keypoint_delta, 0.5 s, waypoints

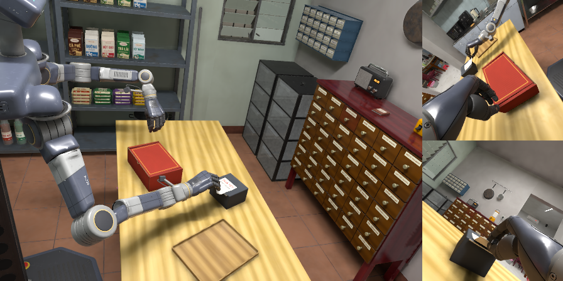R 126 802 999, 63 61 47, 49 -79 37, 0, tips 15 42 123, 21 53 125, 4 54 124, -12 50 121, -28 52 109. L -173 755 1301, 0 100 0, -55 0 83, 5, tips 15 -36 125, 21 -57 125, 4 -57 125, -12 -57 121, -27 -60 109. Base. Camera 1727, 8 51 86, 99 -15 0

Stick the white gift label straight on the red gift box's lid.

R478447483511485509509483507t501506498i500495497m500499499r500501500 L500500500498500504503500497t500500500i500500501m500501499r500500500l500500500 B500500500
